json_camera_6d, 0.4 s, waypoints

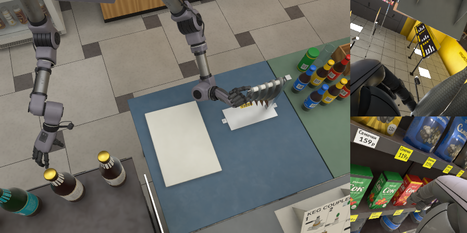R -546 174 1329, -5 61 79, -43 71 -57, 96, tips 15 -12 123, 26 105 124, 5 106 125, -16 106 122, -40 102 103. L 312 -105 1246, 85 -43 -32, -19 -80 56, 7, tips 14 -30 124, 21 -59 126, 5 -45 62, -12 -43 56, -28 -40 50. Base. Camera 1340, 3 -42 -91
{"right": {"position": [-0.546, 0.174, 1.329], "rotation": [0.903, 0.366, -0.226, -0.427, 0.706, -0.565], "gripper": 0.096, "thumb": [0.015, -0.012, 0.123], "index": [0.026, 0.105, 0.124], "middle": [0.005, 0.106, 0.125], "ring": [-0.016, 0.106, 0.122], "little": [-0.040, 0.102, 0.103]}, "left": {"position": [0.312, -0.105, 1.246], "rotation": [0.497, 0.416, 0.762, -0.191, -0.804, 0.563], "gripper": 0.007, "thumb": [0.014, -0.030, 0.124], "index": [0.021, -0.059, 0.126], "middle": [0.005, -0.045, 0.062], "ring": [-0.012, -0.043, 0.056], "little": [-0.028, -0.040, 0.050]}, "base": [0.000, 0.000, 0.000]}

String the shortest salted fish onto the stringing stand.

{"right": {"position": [-0.546, 0.174, 1.329], "rotation": [0.903, 0.366, -0.226, -0.427, 0.706, -0.565], "gripper": 0.096, "thumb": [0.015, -0.012, 0.123], "index": [0.026, 0.105, 0.124], "middle": [0.005, 0.106, 0.125], "ring": [-0.016, 0.106, 0.122], "little": [-0.040, 0.102, 0.103]}, "left": {"position": [0.316, -0.107, 1.247], "rotation": [0.496, 0.416, 0.762, -0.192, -0.803, 0.564], "gripper": 0.010, "thumb": [0.014, -0.028, 0.124], "index": [0.022, -0.061, 0.126], "middle": [0.005, -0.045, 0.062], "ring": [-0.012, -0.043, 0.056], "little": [-0.027, -0.040, 0.051]}, "base": [0.000, 0.000, 0.000]}
